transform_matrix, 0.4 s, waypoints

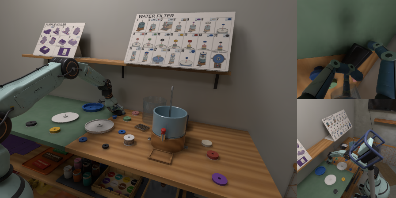R 705 -30 9, 32 -14 -94, 86 -37 35, 92, tips 0 27 100, 58 33 147, -58 33 147. Base. Camera -280 -638 484, 90 32 -29, 34 -94 5
matrix: 0.399 0.858 0.322 0.705 0.917 -0.373 -0.142 -0.030 -0.002 0.352 -0.936 0.009; gripper: 0.092; thumb: 0.000 0.027 0.100; index: 0.058 0.033 0.147; middle: -0.058 0.033 0.147
base: 0.000 0.000 0.000

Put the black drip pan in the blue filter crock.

matrix: 0.405 0.858 0.317 0.705 0.914 -0.382 -0.135 -0.030 0.005 0.345 -0.939 0.010; gripper: 0.089; thumb: 0.000 0.028 0.101; index: 0.054 0.031 0.147; middle: -0.053 0.031 0.147
